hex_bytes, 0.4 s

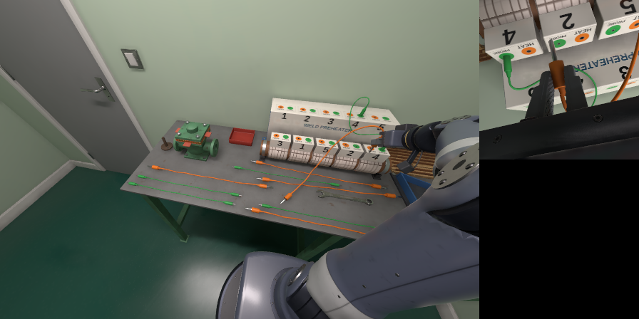R 491 379 422, 7 71 70, -99 -1 11, 15. Base. Head 12 48. Camera 1453, 0 74 67, 100 0 0

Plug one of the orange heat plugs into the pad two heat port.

6859FFA7F8C76E08BFFFB800800800800800
